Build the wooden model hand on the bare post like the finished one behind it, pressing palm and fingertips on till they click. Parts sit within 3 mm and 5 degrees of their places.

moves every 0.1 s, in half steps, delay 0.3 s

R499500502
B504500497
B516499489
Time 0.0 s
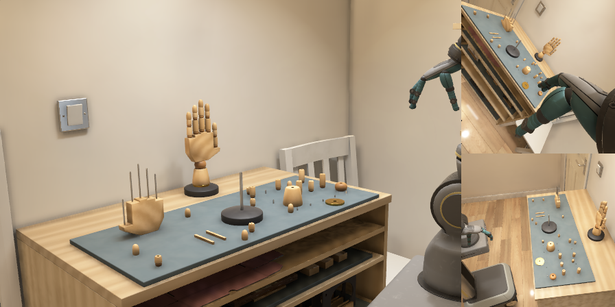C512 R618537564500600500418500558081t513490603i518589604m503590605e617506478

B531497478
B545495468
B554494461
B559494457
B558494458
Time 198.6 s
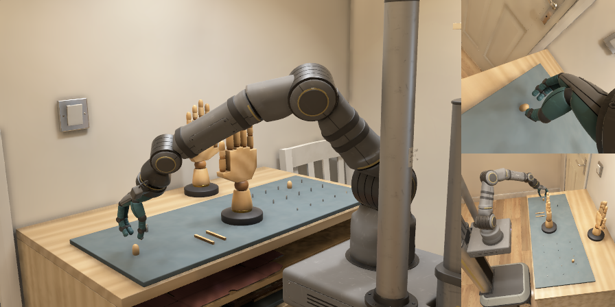C512 R442597522500600501423500563027t512520604i520559605m505560605e536520494

R504530508t500502500i500499500m500498500
R504540508t500504500i500497500m500496500
R501536504t500504500m500496500
R501522503t500504500i500497500m500496500
R501510503t500504500i500497500m500496500
Ri500497500m500496500
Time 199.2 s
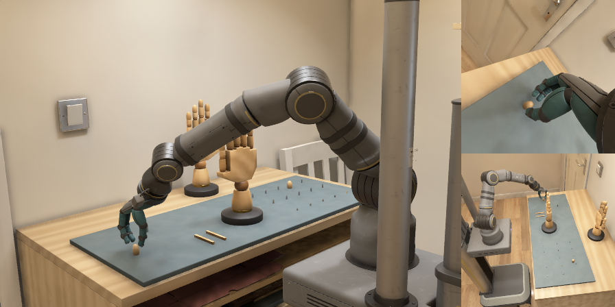C512 R443603523500600500423500563023t512522604i520557605m505557605e534521494

Rt500503500i500497500m500495500
Rt500504500i500497500m500495500
Ri500497500m500495500
Rt500504500i500497500m500495500
Rt500499500i500497501m501500500
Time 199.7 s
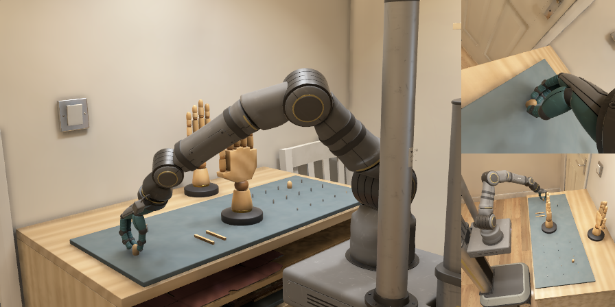C512 R443605523500600500423500563013t513527604i520553605m505551605e533522493

Ri500497501m500501500
Ri500495500
Rt500503499i499499499m500498499
R501496503t501508498i499498498m500496498
R503472503500502500500t501507499i499499499m500496499
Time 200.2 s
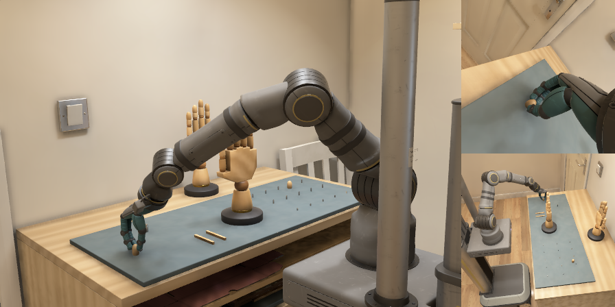C512 R443605523500600501423500563010t513527605i521549606m505549606e533522493

R506444506500504500500
R515412513500508500500t501506498i499497499
R526394523498510499500t500507498i499496499m500496498
R538388536498512499500
R547390548500512500500t500508498i499496499m500495498
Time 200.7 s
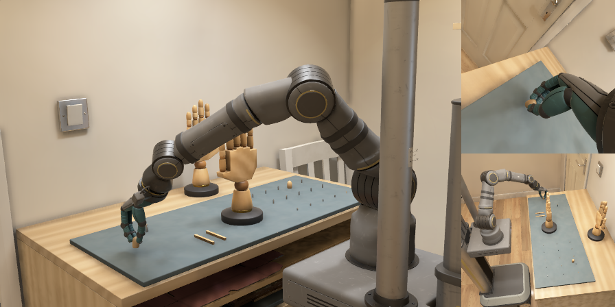C512 R443599524500600501424500564007t513529605i520549605m505548606e535521494

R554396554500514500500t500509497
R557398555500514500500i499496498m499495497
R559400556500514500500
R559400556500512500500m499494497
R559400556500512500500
